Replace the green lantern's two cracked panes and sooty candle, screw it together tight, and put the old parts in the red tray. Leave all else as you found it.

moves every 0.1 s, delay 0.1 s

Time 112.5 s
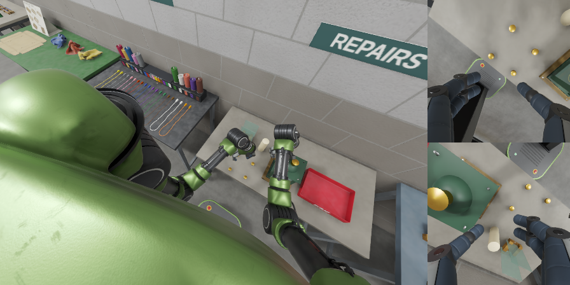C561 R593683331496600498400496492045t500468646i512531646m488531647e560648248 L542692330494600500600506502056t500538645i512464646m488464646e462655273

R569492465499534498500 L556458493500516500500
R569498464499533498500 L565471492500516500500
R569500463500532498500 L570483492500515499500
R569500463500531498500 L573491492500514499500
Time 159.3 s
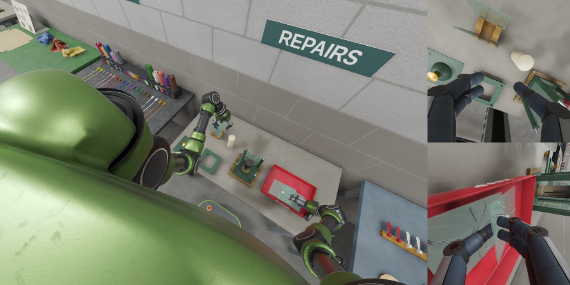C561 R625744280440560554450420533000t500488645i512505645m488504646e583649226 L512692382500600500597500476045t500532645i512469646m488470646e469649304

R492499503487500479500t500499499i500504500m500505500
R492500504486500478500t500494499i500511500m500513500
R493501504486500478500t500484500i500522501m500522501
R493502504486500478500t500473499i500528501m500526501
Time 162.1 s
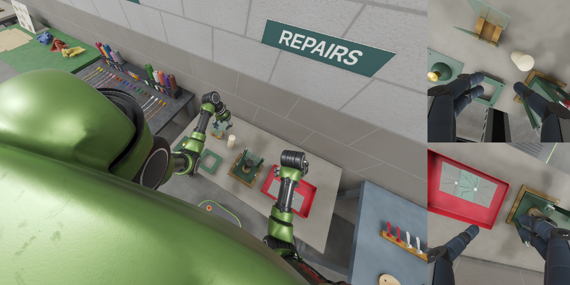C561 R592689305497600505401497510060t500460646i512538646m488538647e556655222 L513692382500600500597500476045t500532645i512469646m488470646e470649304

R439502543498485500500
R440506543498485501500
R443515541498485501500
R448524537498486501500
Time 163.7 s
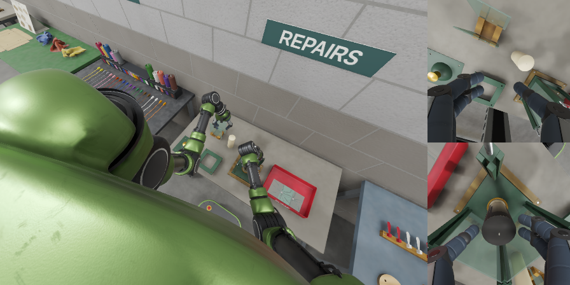C561 R558718330497600499402497479060t500460646i512538646m488538647e550651241 L513692381500600500597500476045t500532645i512469646m488470646e470649304

hold
hold
R502500499t500508500i500492500m500492500
R503500499t500512500i500488500m500488500
Rt500512500i500488500m500488500
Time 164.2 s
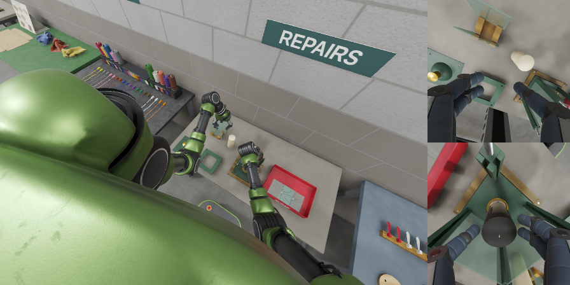C561 R558719329497600499402497479053t500464646i512535647m488535647e550651241 L513692382500600500597500476045t500532645i512469646m488470646e470649304

Rt500504499i500497499m500497499
Rt500508497i500495498m500494498
Rt500514495i500490497m500490497
Rt500515495i500489497m500488497
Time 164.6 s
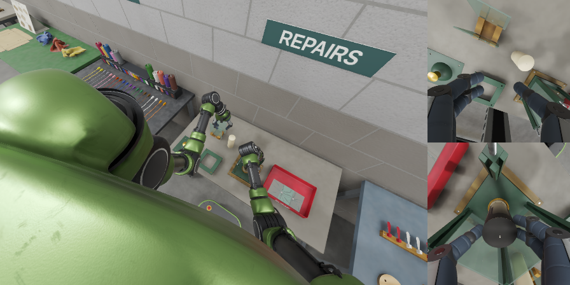C561 R558719329497600499402497479042t500470645i512529646m488530646e550651241 L513692382500600500597500476045t500532645i512469646m488470646e470649304

Rt500515496i500487497m500487497
Rm500486497
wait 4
R500497498
R500492498
R500483498
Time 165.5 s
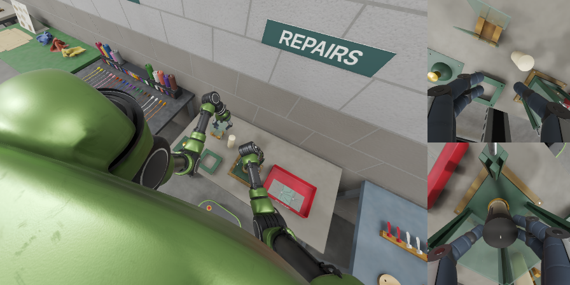C561 R558719329497600499402497479041t500471644i512529646m488529646e550651241 L513692381500600500597500476045t500532645i512469646m488470646e470649304

R500470499
R500458499
R501448499
R501442499
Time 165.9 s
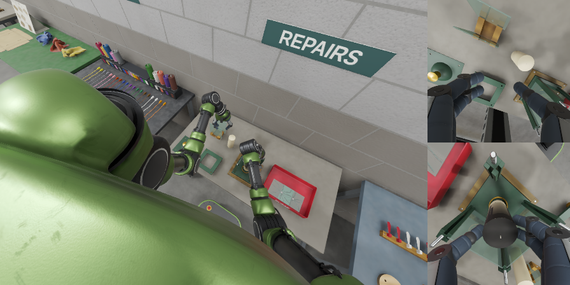C561 R558710329497600499402497479041t500471644i512529646m488529646e550651240 L513692381500600500597500476045t500532645i512469646m488470646e470649304

R501438499
R500437499
R500436498
R502438497
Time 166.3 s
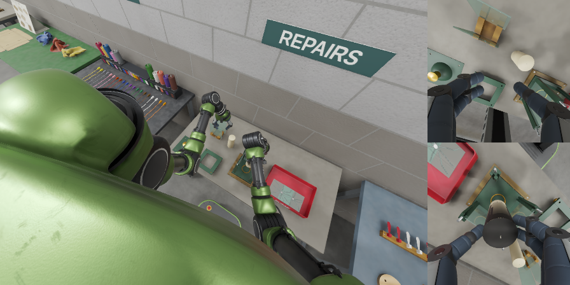C561 R559692330497600500402497479041t500471644i512529646m488529646e550651241 L513692381500600500597500476045t500532645i512469646m488470646e470649304

R512443494
R526452491
R543467486
R557482482
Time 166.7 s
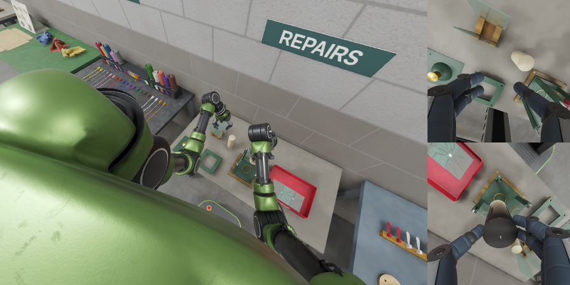C561 R563676328497600499402497479041t500471644i512529646m488529646e551650244 L513692381501600500597499476045t500532645i512469646m488470646e470649304

R567493479
R571498478
R572503478
R571509477
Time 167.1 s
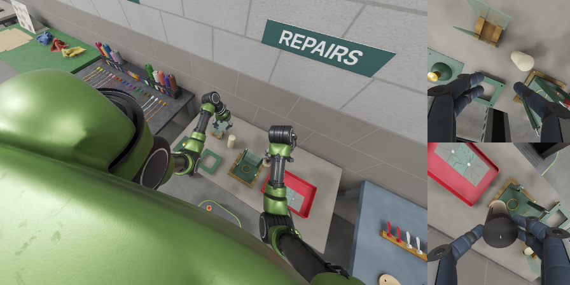C561 R582673323496600499402496479041t500471644i512529646m488529646e556651241 L513692381500600500597500476045t500532645i512469646m488470646e470649304

R569516478
R567523479
R564531480
R561537480
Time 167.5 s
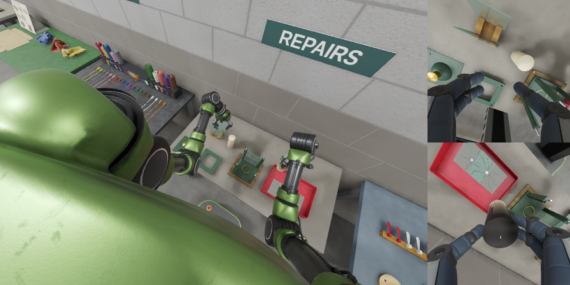C561 R603678317496600499402496479041t500471644i512529646m488529646e561652237 L513692381500600500597500476045t500532645i512469646m488470646e470649304

R558542481
R556545482
R554548483
R550551485
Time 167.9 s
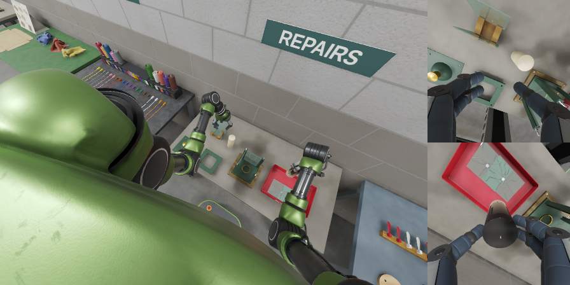C561 R621691312496600499402496479041t500471644i512529646m488529646e564652234 L512692382500600500597500476045t500532645i512469646m488470646e470649304

R542556487
R531560490
R519559493
R509552496
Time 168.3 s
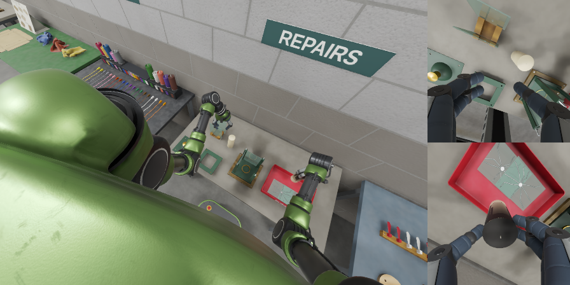C561 R633708308496600499402496479041t500471644i512529646m488529646e568651234 L512692381500600500597500476045t500532645i512469646m488470646e470649304

R503540498
R500528499
R499519499
R499513499
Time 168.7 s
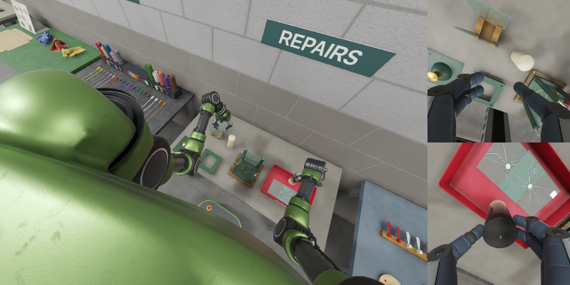C561 R635721308497600499402497479041t500471644i512529646m488529646e569651235 L512692381500600500597500476045t500532645i512469646m488470646e470649304

R499508499
hold
hold
hold
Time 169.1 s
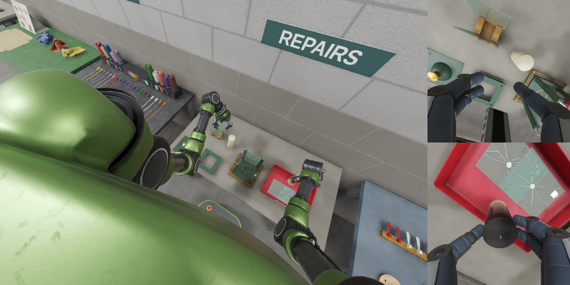C561 R635724308497600499402497479041t500471644i512529646m488529646e570651235 L512692381500600500597500476045t500532645i512469646m488470646e470649304

R499500499t500510498i500491498m500490498 Lt500504500i500495500m500495500
Rt500504499i500497499m500496499 Lt500507500i500493500m500492500
Rt500499500i500501500m500501500
Rt500498500i500502500m500502500
Rt500497500i500503500m500503500
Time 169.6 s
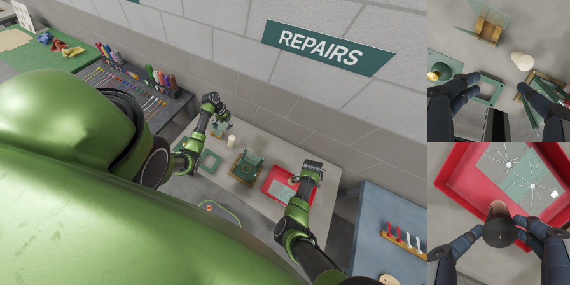C561 R635724308497600499402497479044t500469645i512530646m488530646e570651236 L513692382500600500597500476058t500538645i512463646m488463646e470649304

Rt500496500i500504500m500504500
Rt500493500i500507500m500506500
hold
Rt500496501i500504501
hold
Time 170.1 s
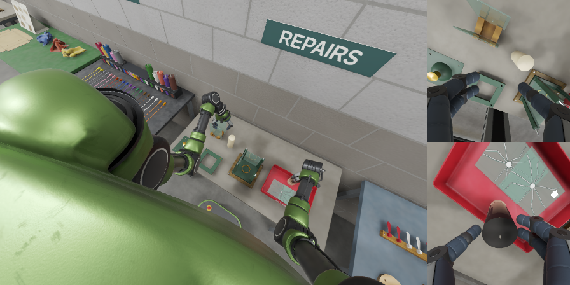C561 R635724308497600499402497479058t500462645i512537646m488537646e570651235 L513692382500600500597500476059t500539645i512463646m488462646e470649304

R500496499m500501500 L501501499500499500500
R500482499 L510509498500494500500
R500465499 L521520497500488501500
R500450499 L533531496500482502500
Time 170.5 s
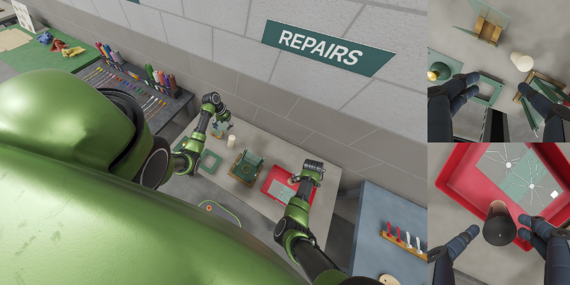C561 R635722308497600499402497479059t500461646i512538647m488537646e570651235 L514693382500600500598500479059t500539645i512463646m488462646e470649304

R500443499 L541538496500478502500
R500448499 L542540496501477502500
R499459499 L539537496501478502500
R499474499 L532530497501482501500
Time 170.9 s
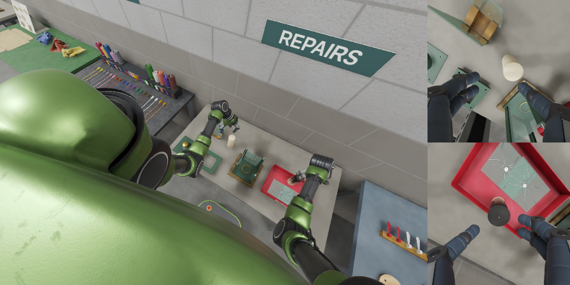C561 R635706308497600499402497479059t500461646i512538647m488537646e569651234 L525704381498600499600502500059t500539645i512463646m488462646e473649302

L524522497501486500500
L514513498
hold
hold
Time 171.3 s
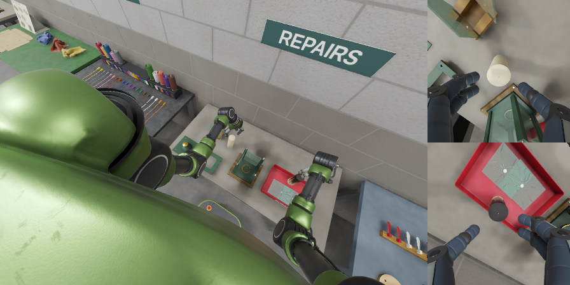C561 R635701308497600499402497479059t500461646i512538647m488537646e569651234 L533711380497600499599503515059t500539645i512463646m488462646e476649302

hold
hold
L499510499
L498520498
L498527498
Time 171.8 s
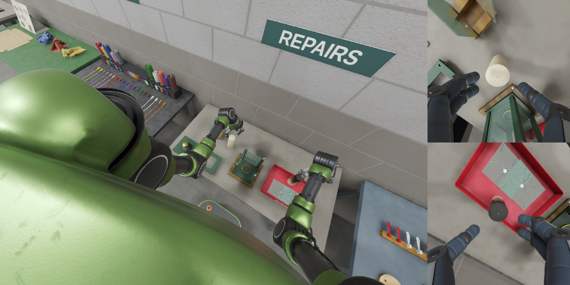C561 R635701308497600499402497479059t500461646i512538647m488537646e569651235 L533712380497600500599503515059t500539645i512463646m488462646e476649302

L498528499
L499526499
L499522499
L499515499
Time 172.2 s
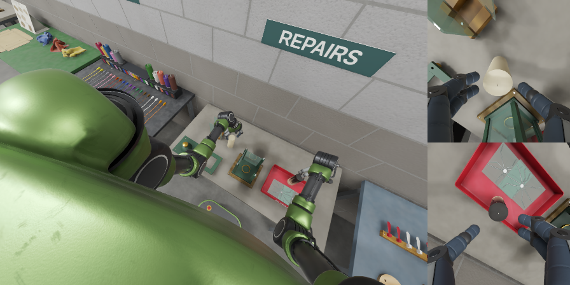C561 R635701308497600499402497479059t500461646i512538647m488537646e569651235 L533720380497600499599503515059t500539645i512463646m488462646e476649302

hold
hold
hold
hold
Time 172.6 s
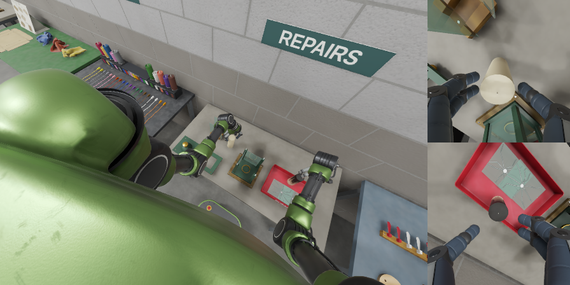C561 R635701308497600499402497479059t500461646i512538647m488537646e569651234 L532724380497600500599503515059t500539645i512463646m488462646e477648303

Rt500504500i500496500m500496500 Lt500496500i500504500m500504500
Rt500505500i500495500m500495500 Lt500488500i500512500m500512500
Rt500505500i500495500 Lt500488500
Rt500502500i500498500m500499500 Lt500498500i500501500m500501500
Rt500507499i500494499m500495500 Lt500494498i500504499m500504499
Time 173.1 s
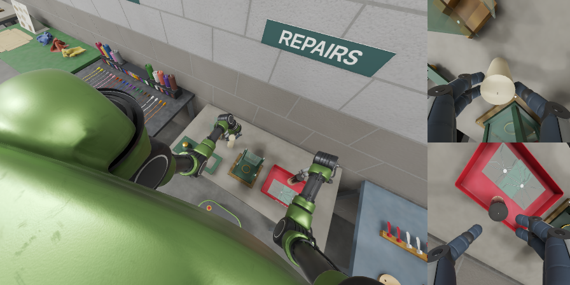C561 R635701308497600499402497479050t500466646i512533647m488533646e569651234 L532724380497600500599503515043t500530646i512470647m488470647e477648303

Rt500503499i500498499m500498500 Lt500488496i500509498m500509498
R500499498501502500500t500509498i500493499m500493499 Lt500484495i500513497m500513497
R500498494501512499500t500498500i500501500m500500501 Lt500486496
R501496488502524498500t500497501m500501501 L499496499t500485496i500513497m500513497
R501494482505537497500 L499488498
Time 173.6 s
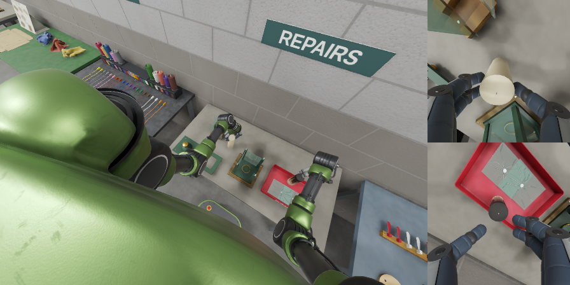C561 R635701308497600500402497481039t500472644i512529646m488529646e569651234 L532724380497600500599503515040t500528644i512471646m488471646e477648303

R501493478508546495500m500501500 L500478498
R501492476512551494500 L502464494i500513497
R501493475515553493500 L504452490
R502492475519553492500 L506439485500499501500
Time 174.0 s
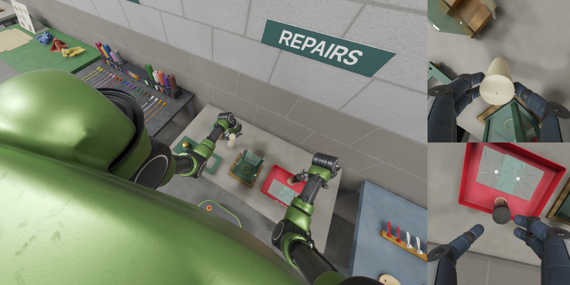C561 R635700302502600507403500523046t500468646i512531646m488531647e567652232 L533720379497600500599503515040t500528644i512471646m488471646e476649301

R502493474521552492500 L508431482
R502493474523552494500 L509426480
R502493475524551496500 L510424479500499500500
R501493475525551498500 L512426474
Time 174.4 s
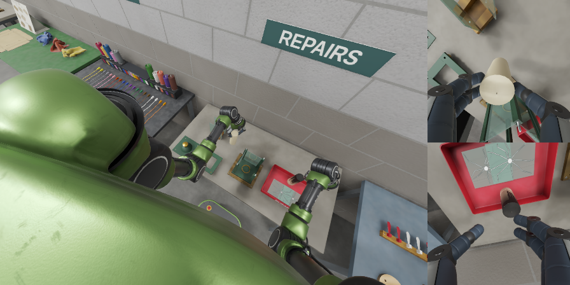C561 R637697296518596523429497570046t500468646i512531646m488531647e563654226 L535701375497600500599503516040t500528644i512471646m488471646e475650298

R501493475526551500500 L514430468499499500500
R502493475527550503500 L519440458499499500500
R502492474527550505500 L524452448
R502492474527549508500 L528468439
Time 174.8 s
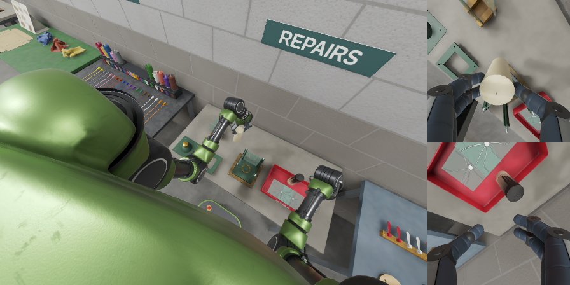C561 R637695289534588534474474593046t500468646i512531646m488531647e559655220 L539679367497600500599503517040t500528644i512471646m488471646e477651296

R502492474528549509500 L532481432500499500500
R502493474529548511500 L533491430
R502493475529547511500 L533499430
R502492475529547514500 L529514438
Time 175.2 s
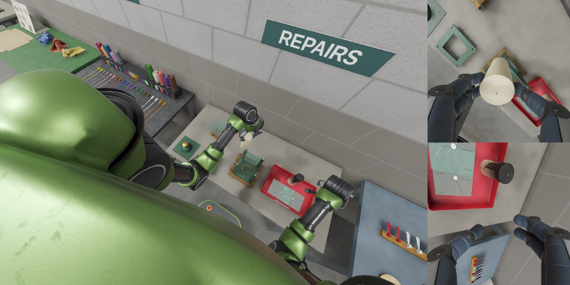C561 R639693281547580539529445578046t500468646i512531646m488531647e555655214 L550671346497600500598503518040t500528644i512471646m488471646e478652288

R502492475528547516500 L523530448499499500500
R502491475527547518500 L515548466
R502491475526547519500 L507560481
R502492475525546520500 L502567492
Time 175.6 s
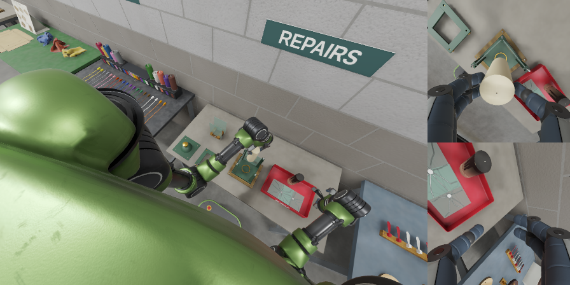C561 R640691274552576538564436542046t500468646i512531646m488531647e553656213 L557678332496600500598504519040t500528644i512471646m488471646e476654283

R502491476523546522500 L499570497
R502491476521547524500 L499569499t500486497
R502491476520547525500 L498565499
R503491476517548526500 L499553499
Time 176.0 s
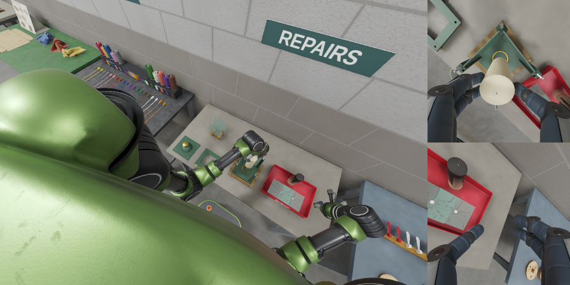C561 R641689267552580531585449489046t500468646i512531646m488531647e551655212 L558699330496600499598504519040t500528644i512471646m488471646e472654280

R503491477514548527500 L498540499
R504491478509547529500 L498525499
R504492479505546531500
R504492480502545532500
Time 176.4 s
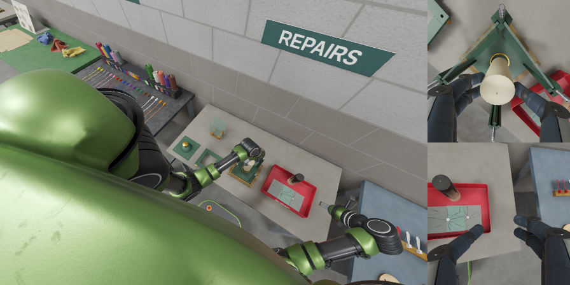C561 R642686260541589521578478441046t500468646i512531646m488531647e553656213 L558713330496600499598504519040t500528645i512471646m488471646e471655279

R504492481499544532500
R503493484496539529500
R502494487494532525500
R501496491494522518500
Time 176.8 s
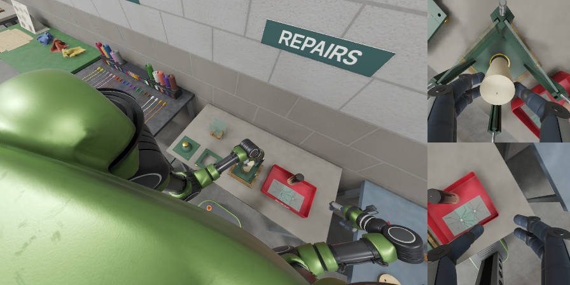C561 R643684254517598507547499412046t500468646i512531646m488531647e562655215 L558715330497600499598504519040t500528645i512471646m488471646e470655279

R500497494496514512500
R499498497497508507500
R499498499499504503500
hold
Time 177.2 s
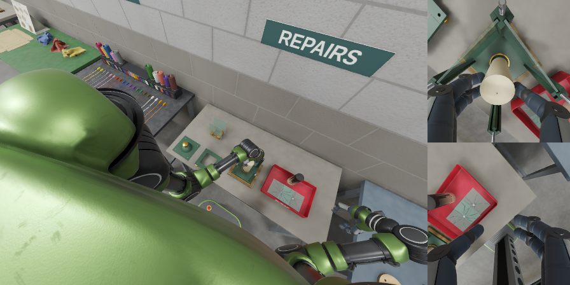C561 R643684251500600500528500404046t500468646i512531646m488531647e568654216 L558715330497600499598504519040t500528645i512471646m488471646e470655279

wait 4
R498499499
R497499500 L498499501
hold
hold
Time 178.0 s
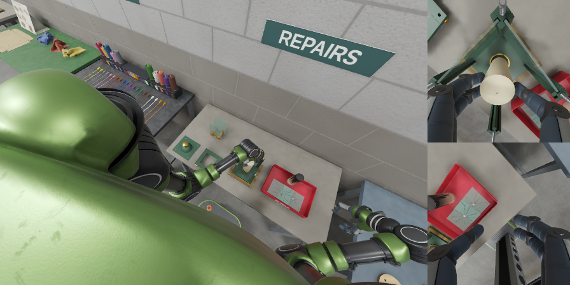C561 R643684251500600500527500404046t500468646i512531646m488531647e568654216 L558715330497600499598504519040t500528645i512471646m488471646e470655279

hold
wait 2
L499501500
L499503501
L499505501
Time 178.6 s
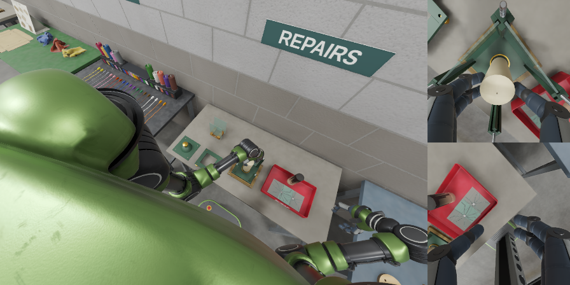C561 R643684252500600500527500404046t500468646i512531646m488531647e568654216 L558715330497600499598504519040t500528645i512471646m488471646e470655279

L499506501
L499506500
R499499499 L499506500
L499506500
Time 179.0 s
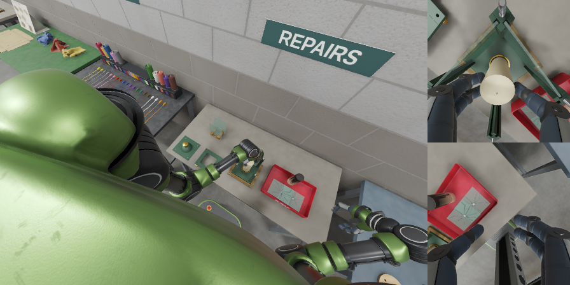C561 R643684252500600500527500404046t500468646i512531646m488531647e568654216 L558717330497600499598504519040t500528645i512471646m488471646e470655279

L499506500
L498506499
L498504499
hold
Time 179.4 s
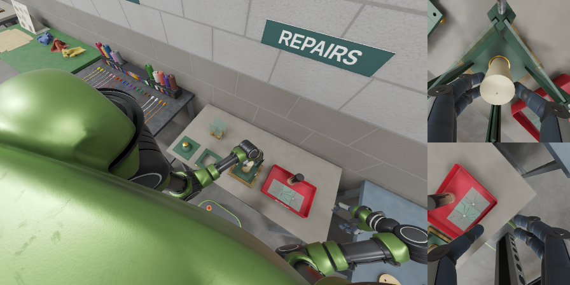C561 R643684251500600500527500404046t500468646i512531646m488531647e568654216 L558719330497600499598504519040t500528645i512471646m488471646e471655279

hold
L499501500t500487497i500512497m500511497
Lt500494499i500505499m500505499
Lt500501500i500499500m500499500
Lt500502500i500498500m500498500
Lt500503500i500497500m500497500
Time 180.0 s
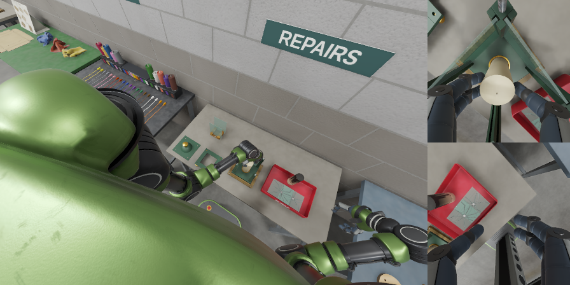C561 R643684252500600500527500404046t500468646i512531646m488531647e568654216 L558719331497600499598503519042t500529645i512470646m488470646e471655280

Lt500504500i500496500m500496500
Lt500508500i500493500m500493500
hold
hold
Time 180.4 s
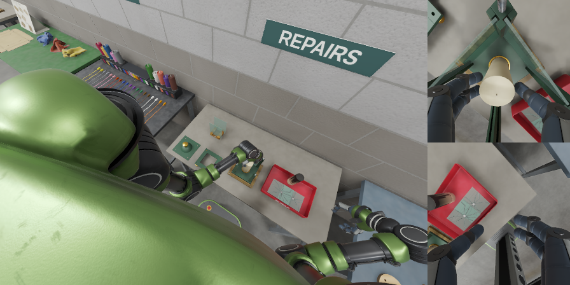C561 R643684251500600500527500404046t500468646i512531646m488531647e568654216 L558720330497600499598504519051t500534645i512466646m488466646e471655279

hold
hold
L499487499t500501501
L499469500
L498449500
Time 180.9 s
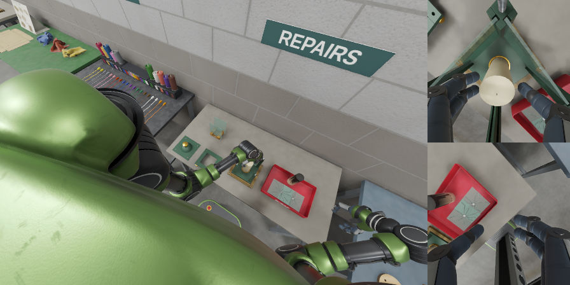C561 R643684251500600500527500404046t500468646i512531646m488531647e568654216 L558719330497600499598504519059t500539645i512462646m488462646e471655279

L497436501
L488443513500496500500
L476461529500491501500
L464481545499486501500
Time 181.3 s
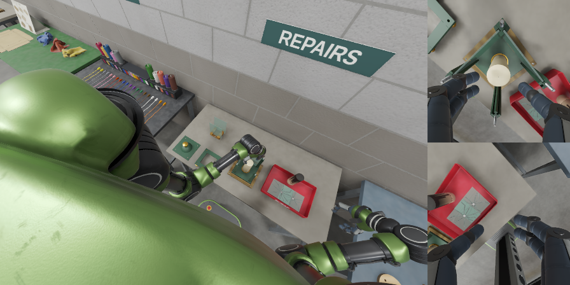C561 R643684251500600500527500404046t500468646i512531646m488531647e568654216 L557703331497600499598503519060t500539646i512462646m488462646e470655279

L457495556499483501500
L453502560499481502500
L452505561499481502500
L452506561500480502500
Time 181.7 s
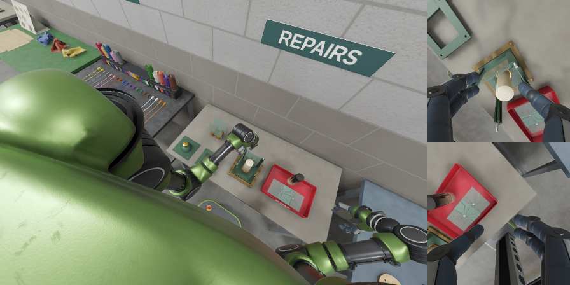C561 R643684252500600500527500404046t500468646i512531646m488531647e568654216 L546699346496600498594504534060t500539646i512462646m488462646e470654282

L452506561500481502500
L452507561500481502500
L452506561500481502500
L452506561500481502500
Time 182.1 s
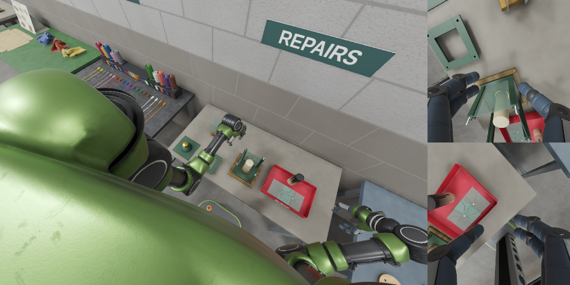C561 R643683251500600500527500404046t500468646i512531646m488531647e568654216 L532701364495600496585506553060t500539646i512462646m488462646e470654287

L452506561500480501500
L452507561500480501500
L452506561500480501500
L454506558500482502500
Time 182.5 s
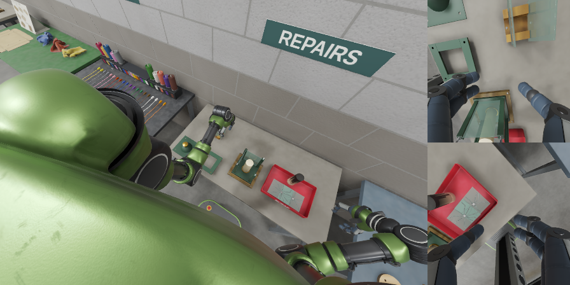C561 R643683251500600500527500404046t500468646i512531646m488531647e568654216 L518703383495600494572508569060t500539646i512462646m488462646e471652296

L458505553500483502500
L466504543500487502500
L474503532500490501500
L484501520
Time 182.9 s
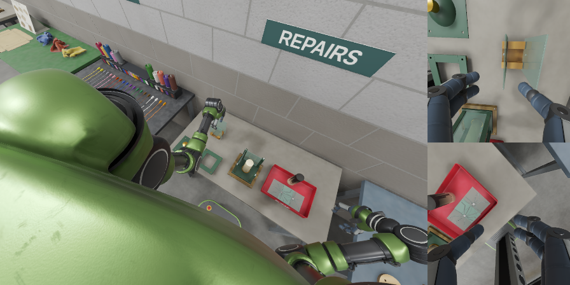C561 R643683251500600500527500404046t500468646i512531646m488531647e568654215 L505705399495600492558510581060t500539646i512462646m488462646e471648307

L491500510500496500500
hold
hold
hold
